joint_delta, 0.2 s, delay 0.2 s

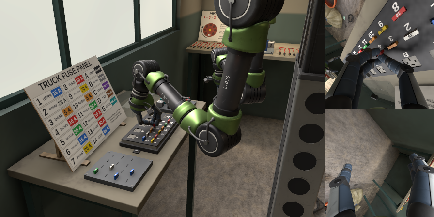R joints 57 -6 114 -6 -109 -9, 299 -581 2, 34 -52 -78, 55 -57 61, 126, tips 0 -75 146, 12 74 147, -12 74 147. L joints -26 2 116 -9 -104 -111, 417 2 55, -21 -43 -88, 68 58 -45, 0, tips 0 5 144, 12 -7 146, -12 0 144. Torso joints 608. Base. Camera 12 938 572, 33 -85 -41, -93 -36 0

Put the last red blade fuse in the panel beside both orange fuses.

R499500500500500500500i500500500m500500500 L479451530460585531500t500484492i500520489m500511494
